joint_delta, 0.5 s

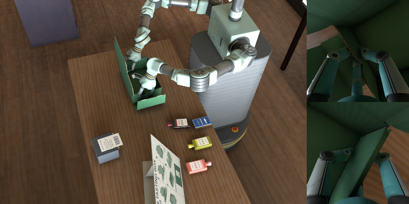R joints 97 26 -112 93 -130 70 -36, 628 -120 20, 44 4 -90, 5 -100 -2, 4, tips 0 -14 144, 5 5 142, -6 5 141. L joints 103 27 -112 93 -120 79 -41, 603 142 55, 32 2 -95, 5 -100 0, 0, tips 0 7 146, 6 -6 145, -4 -5 145. Torso joints 246. Base. Camera 906 1322 1586, -18 -58 -80, -96 29 1

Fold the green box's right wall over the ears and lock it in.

R493482469532385526600514t500525484i476484477m524484479 L494497499491505498492540t500471478i468521468m531521468 B500500500
